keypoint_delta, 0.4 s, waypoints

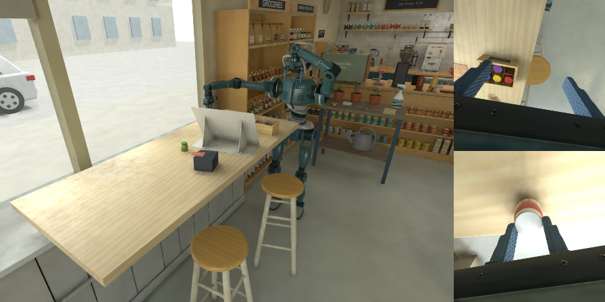R -162 658 2168, 0 100 -1, -44 -1 -90, 40. L 479 346 1941, 0 100 0, 83 0 -56, 110. Base. Camera 1739, -1 43 90, 100 1 0

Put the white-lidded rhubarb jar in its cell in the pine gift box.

R514468491496501490506500507 B500500500
